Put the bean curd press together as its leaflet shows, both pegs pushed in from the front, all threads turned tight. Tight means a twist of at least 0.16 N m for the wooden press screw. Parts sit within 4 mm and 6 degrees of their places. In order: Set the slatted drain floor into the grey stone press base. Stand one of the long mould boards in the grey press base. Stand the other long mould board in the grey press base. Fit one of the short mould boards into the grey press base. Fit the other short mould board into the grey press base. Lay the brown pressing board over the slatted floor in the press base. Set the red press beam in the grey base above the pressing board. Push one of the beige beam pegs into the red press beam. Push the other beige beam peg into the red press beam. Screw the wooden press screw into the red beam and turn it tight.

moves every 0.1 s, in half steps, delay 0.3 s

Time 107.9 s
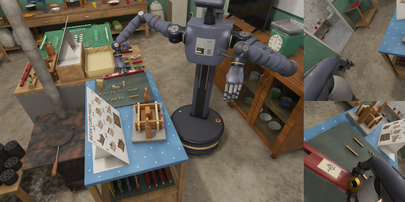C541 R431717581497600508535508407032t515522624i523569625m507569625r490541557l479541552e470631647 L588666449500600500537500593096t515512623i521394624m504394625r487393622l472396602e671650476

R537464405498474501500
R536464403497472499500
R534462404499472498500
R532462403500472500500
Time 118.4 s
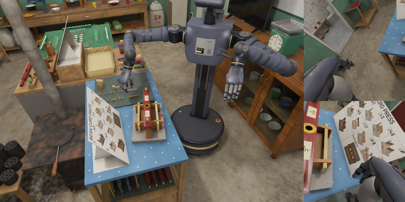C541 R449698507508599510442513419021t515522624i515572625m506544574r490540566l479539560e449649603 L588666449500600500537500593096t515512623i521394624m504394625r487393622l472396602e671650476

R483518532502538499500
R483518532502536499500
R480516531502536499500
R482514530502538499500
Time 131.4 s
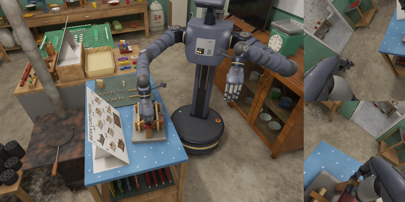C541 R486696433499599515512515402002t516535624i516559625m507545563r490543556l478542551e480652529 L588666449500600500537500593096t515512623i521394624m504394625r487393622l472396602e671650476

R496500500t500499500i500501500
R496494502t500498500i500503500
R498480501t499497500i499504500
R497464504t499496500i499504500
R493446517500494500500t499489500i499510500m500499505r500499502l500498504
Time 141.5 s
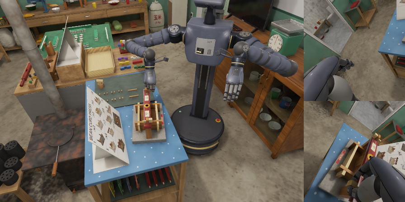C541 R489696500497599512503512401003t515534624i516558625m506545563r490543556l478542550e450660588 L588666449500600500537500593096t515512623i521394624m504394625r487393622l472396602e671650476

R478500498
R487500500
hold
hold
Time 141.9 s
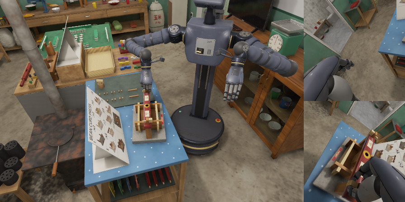C541 R483696500497599512503512401003t515534624i516558625m506545563r490543556l478542550e450659591 L588666449500600500537500593096t515512623i521394624m504394625r487393622l472396602e671650476

hold
Rt502509498i502490497
R497502499t500503499i500497499
R497500499t500499500i500501500
R498494501t499498500i499502500
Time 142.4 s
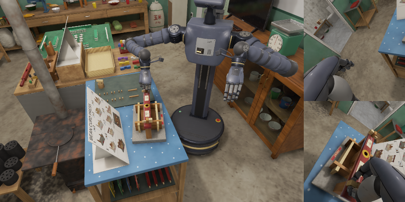C541 R482696500498599512503512401003t516534624i516558625m506545563r490543556l478542550e450659591 L588666449500600500537500593096t515512623i521394624m504394625r487393622l472396602e671650476

R498480501t500497500i500503500
R496464502t500496500i500504500
R485448510t500490500i500512500m500498503r500498504l500498504
R468440524498502501500i499511500m500498505l500499503
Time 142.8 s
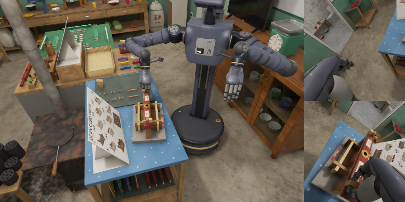C541 R482695500497599512503512401006t516532624i516560625m506545563r490543556l478542550e450659591 L588666449500600500537500593096t515512623i521394624m504394625r487393622l472396602e671650476

R443468542m500499508r500498507l501498506
R422502554497504499500r500500504l501499502
R413520558m500501506r500500504l501498503
R412522561497504499500m500500502l501499503
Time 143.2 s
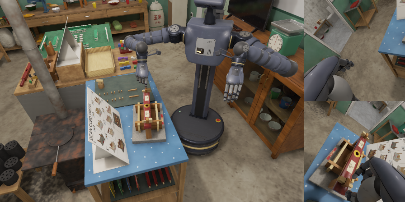C541 R475685505497599511502511401020t515522624i515572625m506543568r490541560l478540554e449654597 L588666449500600500537500593096t515512623i521394624m504394625r487393622l472396602e671650476

R414522560497504499500m500500502r500500502
R413522558496504500500m500500502r500500502l500500502
R413522558496504500500
R413520558497504499500r500499501l500500501
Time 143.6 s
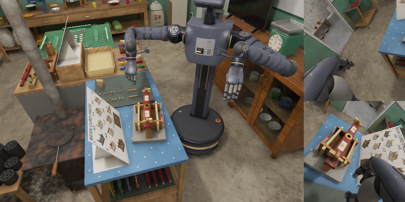C541 R458688517498600509499509400022t515521624i515573625m506543573r490541564l479539558e451648613 L588666449500600500537500593096t515512623i521394624m504394625r487393622l472396602e671650476

R414522560497504499500
R414522560498504501500e515482528
R413522558496504502500e512490523
R413520558496504500500e508494514
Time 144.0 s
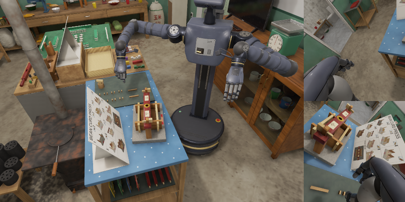C541 R439693530499600506496506400022t515521624i515573625m507543574r490541566l479539559e456639626 L588666449500600500537500593096t515512623i521394624m504394625r487393622l472396602e671650476

R414522560497504499500e505500509
R413522558498504501500
R413522558498504501500
R416522559498504501500
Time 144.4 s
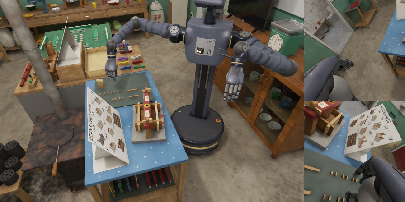C541 R420698543499600504493504400022t515521624i515573625m507543574r490540566l479539559e459635632 L588666449500600500537500593096t515512623i521394624m504394625r487393622l472396602e671650476

R416522559496504502500
R415522557496504502500
R420526554498504501500
R432530546498502501500
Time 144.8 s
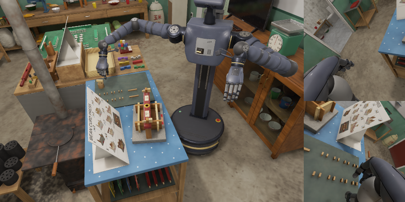C541 R400703556499600502490502401022t515521624i515573625m506543574r490540566l479539559e458638631 L588666449500600500537500593096t515512623i521394624m504394625r487393622l472396602e671651476

R454532529
R480530513500502500500
R494518506
hold
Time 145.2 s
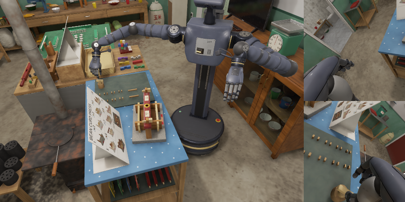C541 R384709567499600499488499401022t515521624i515573625m507543574r490540566l479539559e455643624 L588666449500600500537500593096t515512623i521394624m504394625r487393622l472396602e671651476

hold
hold
R502510499t500503500i500496500
R502520499t500504500i500495500
R502526499i500495500
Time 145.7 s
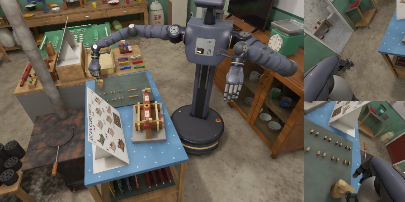C541 R383712568499600499487499401022t515521624i515573625m506543574r490540566l479539559e454645621 L588666449500600500537500593096t515512623i521394624m504394625r487393622l472396602e671651476

R502526499t499503500i500495500
R500524500503500501500t499503500i500495500
R500520500t499503500i500495500
R500512500t500503500i500495500
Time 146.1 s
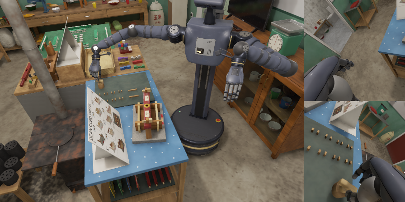C541 R383716568499600499487499401016t516524624i515568625m507543574r490540566l479539559e453646620 L588666449500600500537500593096t515512623i521394624m504394625r487393622l472396602e671651476

Rt500504500i500495500
Ri501494500
Rt500504500i501494500
Rt500504500i501494500
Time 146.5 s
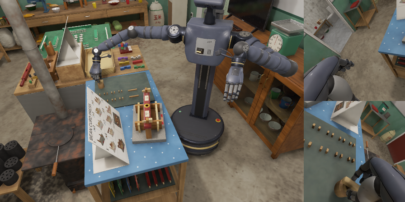C541 R383720568499600501487501401010t515528624i515562626m507543574r490540566l479539559e453648618 L588666449500600500537500593096t515512623i521394624m504394625r487393622l472396602e671651476

Rt500504500i500499500
Rt501504499i501494498m500500499
Rt501509497i502489495m500500497r500500497l500501498
Rt502513496i503484494l501500497
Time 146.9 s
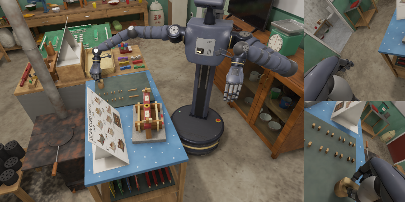C541 R383720567499600501487500401004t515531624i516557626m506543574r490540566l479539559e453648618 L588666449500600500537500593096t515512623i521394624m504394625r487393622l472396602e671651476

R500494500t501514496i502486495m500500497
R502480499m500500497r500500497l501501497
R502466499t502515496m500500497l501500497
R502452499m500500497r500500497
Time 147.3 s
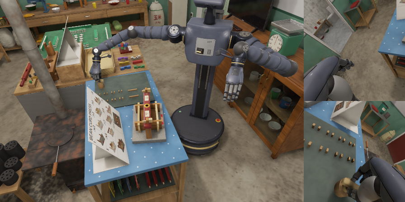C541 R383720568499600501487500401003t515531624i517555625m507544572r490540564l479539558e453648618 L588666449500600500537500593096t515512623i521394624m504394625r487393622l472396602e671651476

R506444494500496500500m500500497r500500497l500500498
R522442477500488500500
R542450457499478498500m500500497r499501497l500501498
R557464442499472498500
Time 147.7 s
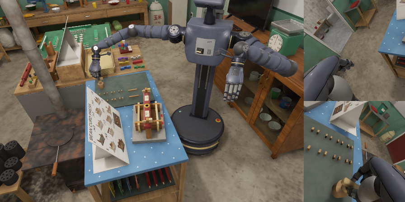C541 R383712567498600501488500401003t515532624i516556626m507544568r491540560l480539554e454645622 L588666449500600500537500593096t515512623i521394624m504394625r487393622l472396602e671651476

R566476433500466500500m500500497l500501499
R570480428500464500500
R570480428499464498500
R569478431499464498500m500501499r500501499l500501499
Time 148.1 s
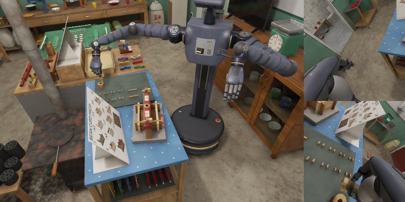C541 R391703559499600500502500400003t515532624i516556626m507544565r490541557l479540552e454643623 L588666449500600500537500593096t515512623i521394624m504394625r487393622l472396602e671651476

R568480429500464500500
R570480428500464500500
R570480428499464498500r500502499
R568478429501466497500e487512450
